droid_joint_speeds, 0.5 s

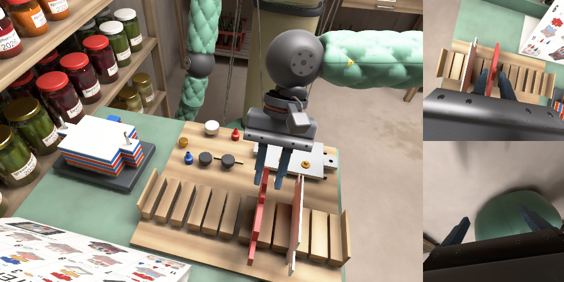R joints 23 -4 126 29 105 48 8, 267 -297 199, -36 34 -87, -87 -46 18, 110. L joints 67 41 -78 109 45 -84 -106, 812 144 1021, 47 5 -88, 12 -99 1, 25. Torso joints 815. Base. Camera 1115 158 1441, -62 -25 -74, -37 93 -1

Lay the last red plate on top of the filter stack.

[0.00, 0.00, 0.00, 0.00, 0.00, 0.00, 0.00, 0.00, -0.02, -0.01, -0.01, -0.01, -0.02, 0.01, 0.01, 0.77, 0.000, 0.000, 0.000, 0.000]
